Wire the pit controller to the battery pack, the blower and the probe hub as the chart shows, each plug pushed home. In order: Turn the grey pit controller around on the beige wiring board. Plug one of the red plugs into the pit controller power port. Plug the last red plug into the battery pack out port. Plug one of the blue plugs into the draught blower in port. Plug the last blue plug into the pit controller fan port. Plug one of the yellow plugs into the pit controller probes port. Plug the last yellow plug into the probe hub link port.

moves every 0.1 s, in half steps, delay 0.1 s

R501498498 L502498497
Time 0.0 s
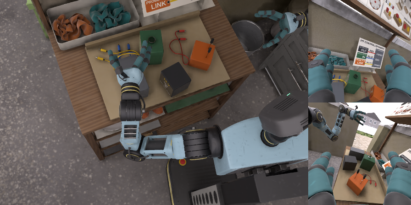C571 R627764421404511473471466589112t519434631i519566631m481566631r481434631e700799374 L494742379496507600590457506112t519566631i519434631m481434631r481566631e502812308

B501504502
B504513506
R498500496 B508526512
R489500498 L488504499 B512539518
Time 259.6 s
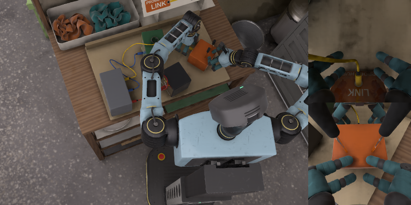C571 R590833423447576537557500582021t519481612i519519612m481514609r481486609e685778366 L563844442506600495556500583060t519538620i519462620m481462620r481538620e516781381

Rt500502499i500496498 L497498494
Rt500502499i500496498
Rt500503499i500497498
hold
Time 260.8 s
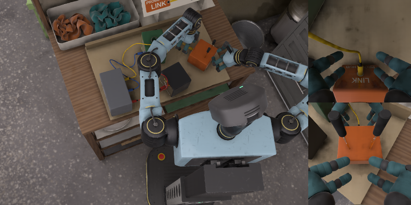C571 R595825420447576537557499582031t519476609i519523609m481523609r481476609e690774361 L562837441506600496556500583060t519538620i519462620m481462620r481538620e512778382

R588412440500502500500 L497382496
R594418441498506499500 L496378498
R601424442498508499500 L496378495500502500500
R605432442498510499500 L489380490503508499500
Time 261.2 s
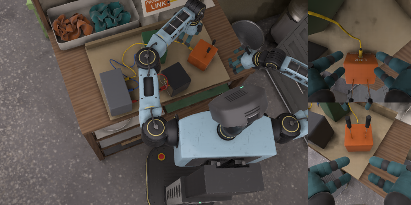C571 R610809410448576539559499581032t519476609i519524609m481524609r481476609e700769343 L562817441507600496556500583060t519538620i519462620m481462620r481538620e512769382

R610436442498510499500 L473392474509522496500
R610436442498512499500 L447416451520542492500
R600440447498512499500 L420444428529562488500
R581450454498510499500 L402470412534576486500
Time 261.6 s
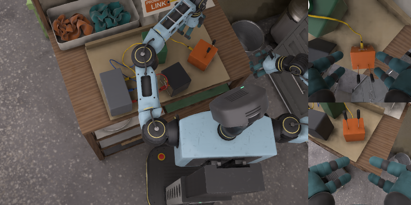C571 R629798401450576542564499577032t519476609i519524609m481524609r481476609e704767319 L559798438508600500564494576060t519538620i519462620m481462620r481538620e505762381

R556466466498506499500 L396486406536582487500
R533480481 L397494405539584491500
L398496406541584495500
Re501512503 L398496406546584499500
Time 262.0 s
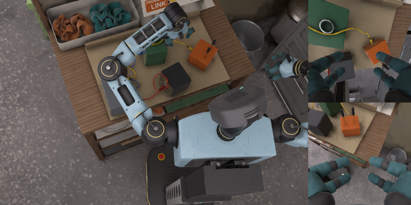C571 R640791395452576544567499574032t519476609i519524609m481524609r481476609e703768305 L542794423519597517590476536060t519538620i519462620m481462620r481538620e475766368

L397496405548582503500
L397496405551580506500
R499500497 L397496403552576509500
L399494404554574513500
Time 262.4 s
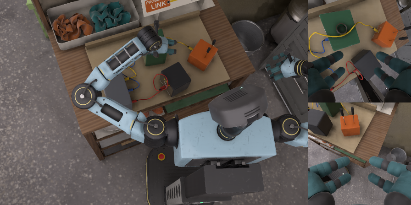C571 R641791395452576543567500574032t519476609i519524609m481524609r481476609e703768306 L523792406532588534594475476060t519538620i519462620m481462620r481538620e451768333

L406494412553568512500
L419496426546558511500
L442498447534542509500
L468498470520524506500
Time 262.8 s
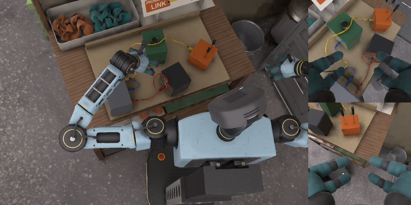C571 R641791394453577544567500574032t519476609i519524609m481524609r481476609e703768306 L507791392542578546578495438060t519538620i519462620m481462620r481538620e451762298

hold
hold
hold
hold
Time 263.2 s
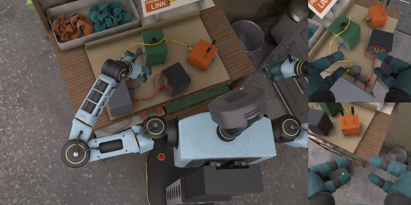C571 R641791395453577544567500574032t519476609i519524609m481524609r481476609e703768306 L505791390544577547573500432060t519538620i519462620m481462620r481538620e452762294

L499500497
hold
hold
hold
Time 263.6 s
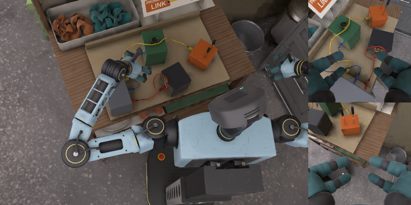C571 R641791395453577544567500574032t519476609i519524609m481524609r481476609e703768306 L505791390544577547573500432060t519538620i519462620m481462620r481538620e452762294

hold
hold
hold
hold
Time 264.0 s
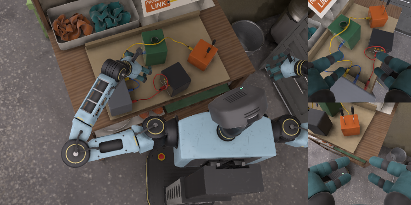C571 R641791395453577544567500574032t519476609i519524609m481524609r481476609e703768306 L505791390544577547573500432060t519538620i519462620m481462620r481538620e452762294

done
